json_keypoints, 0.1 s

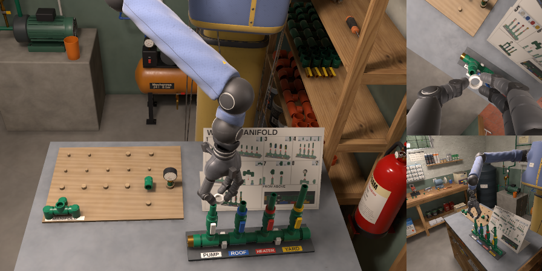R 906 -20 1085, 0 -1 -100, -65 76 -1, 21, tips 0 -22 176, 15 21 177, -15 21 178. Base. Camera 1747 -44 2092, -73 -3 -68, -8 100 5
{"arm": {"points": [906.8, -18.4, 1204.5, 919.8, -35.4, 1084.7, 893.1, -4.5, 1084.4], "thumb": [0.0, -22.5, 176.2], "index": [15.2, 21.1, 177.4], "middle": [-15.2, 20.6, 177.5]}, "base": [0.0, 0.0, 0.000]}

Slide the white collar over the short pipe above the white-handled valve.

{"arm": {"points": [904.9, -25.5, 1199.0, 913.8, -37.1, 1079.2, 897.0, -17.7, 1078.8], "thumb": [0.0, -15.6, 174.1], "index": [15.2, 16.3, 175.8], "middle": [-15.2, 16.6, 176.8]}}
